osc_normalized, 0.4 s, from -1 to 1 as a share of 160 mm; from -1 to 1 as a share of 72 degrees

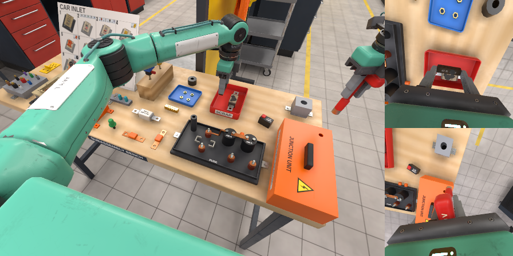R 641 -257 216, 0 0 -100, 37 -93 0, 21. L 726 99 90, 0 0 -100, 100 -6 0, 59. Base. Camera 130 24 544, 60 21 -77, 32 -95 0

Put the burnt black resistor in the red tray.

[0.000, 0.000, 0.000, 0.000, 0.000, 0.000, 1.00, 0.002, 0.000, -0.162, -0.004, -0.007, 0.001, 0.11, 0.000, 0.000, 0.000]
